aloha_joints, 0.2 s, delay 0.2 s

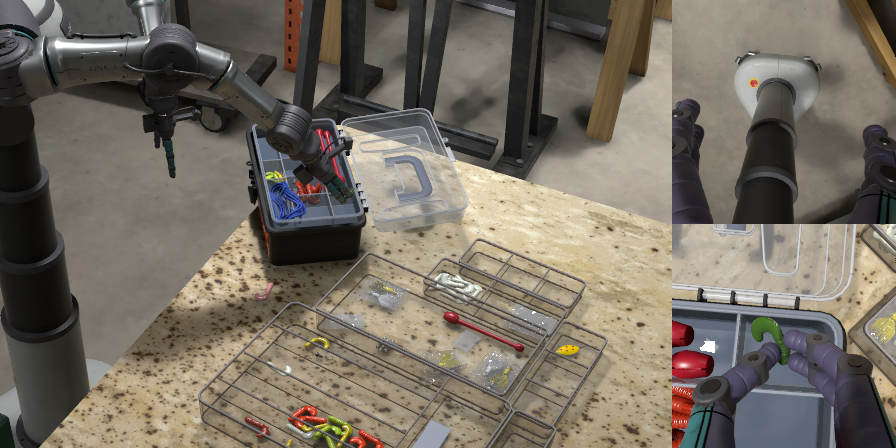R joints 101 12 -10 53 -142 17 -136, 522 -311 1019, 56 -6 -83, 0 -100 8, 2, tips 0 -7 97, 8 5 97, -8 6 97. L joints 88 0 53 91 86 53 3, 276 -14 938, 0 0 -100, 0 -100 0, 83, tips 0 50 96, 8 -49 97, -8 -49 97. Torso joints 486. Camera -24 -1728 2179, 27 73 -63, 95 -32 4
[1.531, 0.003, 0.932, 1.592, 1.505, 0.934, 0.054, 1.00, 0.000, 0.050, 0.096, 0.008, -0.049, 0.097, -0.008, -0.049, 0.097, 1.769, 0.218, -0.172, 0.926, -2.485, 0.296, -2.381, 0.02, 0.000, -0.007, 0.097, 0.008, 0.005, 0.097, -0.008, 0.006, 0.097, 0.486]

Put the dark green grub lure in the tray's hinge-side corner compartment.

[1.531, 0.003, 0.932, 1.592, 1.505, 0.934, 0.054, 1.00, 0.000, 0.050, 0.096, 0.008, -0.049, 0.097, -0.008, -0.049, 0.097, 1.661, 0.221, -0.162, 0.818, -2.471, 0.301, -2.374, 0.00, 0.000, -0.006, 0.096, 0.008, 0.005, 0.097, -0.008, 0.005, 0.097, 0.486]
